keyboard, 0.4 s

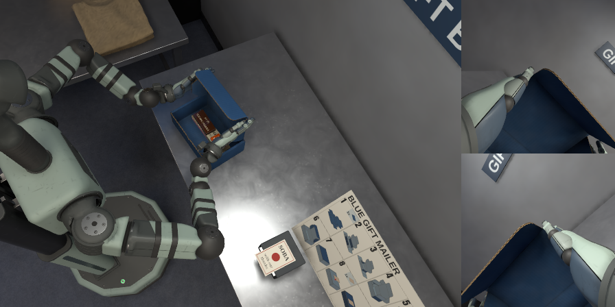R 31 1071 590, -7 -16 99, 100 6 8, 25, tips 47 87 63, 22 120 81, 4 128 86, -14 123 80. L -46 1071 692, 90 -16 -40, -42 -4 -91, 25, tips 47 -87 62, 23 -122 80, 3 -128 85, -14 -124 79. Base. Camera 2097, 4 92 39, 100 -4 0

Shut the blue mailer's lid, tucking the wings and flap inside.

R> w1 e1 x1 ring 0 -1 1 L> r1 x1 index 0 2 2
